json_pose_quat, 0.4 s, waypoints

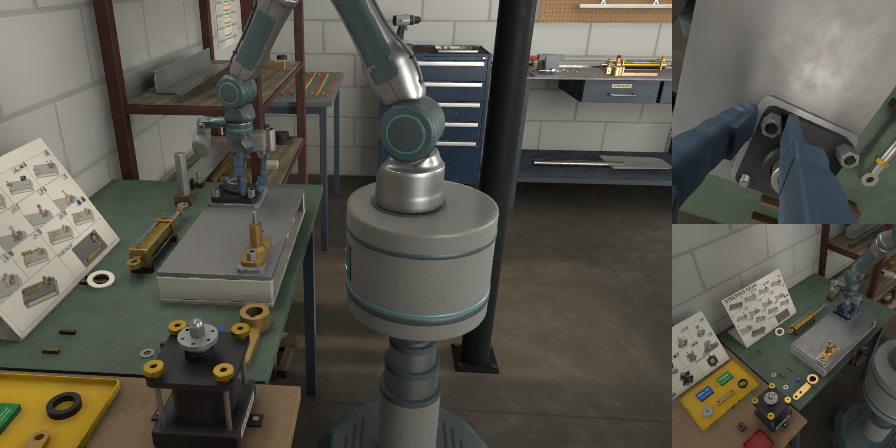R 440 -105 936, -1 -1 -100, 99 17 -2, 28. Base. Camera 69 1198 1441, 10 -91 -41, -99 -11 0
{"arm": {"position": [0.440, -0.105, 0.936], "rotation": [0.004, -0.645, -0.764, 0.007], "gripper": 0.028}, "base": [0.000, 0.000, 0.000]}

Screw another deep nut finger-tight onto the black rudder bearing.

{"arm": {"position": [0.433, -0.096, 0.936], "rotation": [0.005, -0.233, -0.972, 0.001]}, "base": [0.000, 0.001, 0.000]}
